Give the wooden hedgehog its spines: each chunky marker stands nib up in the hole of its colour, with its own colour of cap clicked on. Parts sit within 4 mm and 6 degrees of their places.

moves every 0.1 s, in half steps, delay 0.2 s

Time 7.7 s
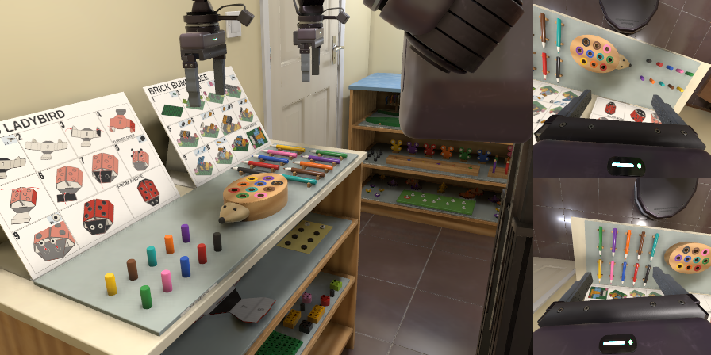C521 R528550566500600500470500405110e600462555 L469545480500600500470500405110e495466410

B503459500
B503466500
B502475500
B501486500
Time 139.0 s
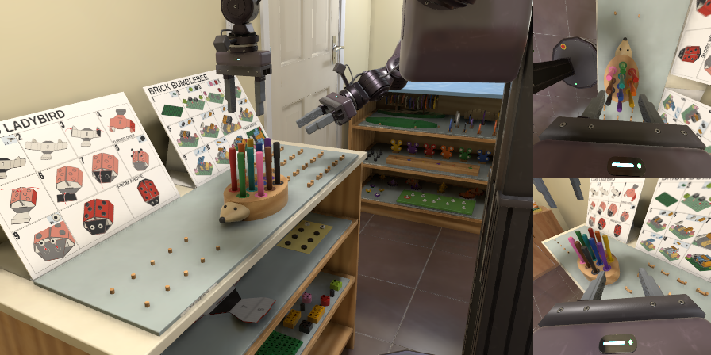C521 R518577531413542475473500596060e614495589 L485556490500600500412500548060e491462420

hold
hold
hold
hold
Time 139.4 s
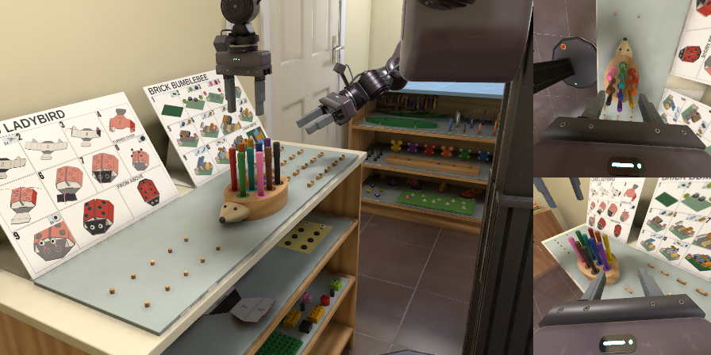C521 R518577531413542475473500596060e614495589 L485556490500600500412500548060e491462420

done
